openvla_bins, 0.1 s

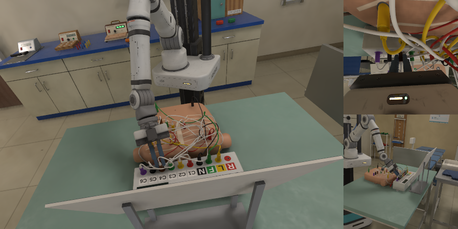R -39 160 620, 28 95 -13, 95 -27 13, 11. Base. Camera 1374, -14 -78 -62

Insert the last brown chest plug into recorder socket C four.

128 128 128 128 128 128 49 128 128 128
